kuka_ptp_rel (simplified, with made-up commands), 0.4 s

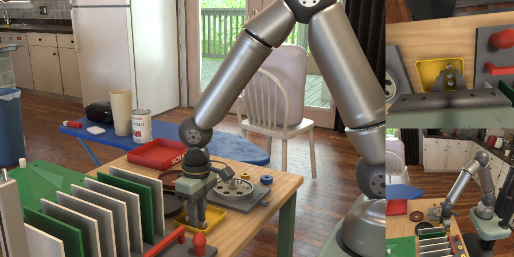R joints -4 21 15 126 -10 33 26, 420 117 21, 0 0 -100, 0 100 0, 24. Torso joints 365. Base. Camera -58 817 533, 54 -78 -32, -83 -56 -2

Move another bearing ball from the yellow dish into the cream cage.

PTP_REL {A1 0.04, A2 -0.12, A3 0.05, A4 -0.01, A5 0.06, A6 0.15, A7 -0.05}
GRIP(11.7)
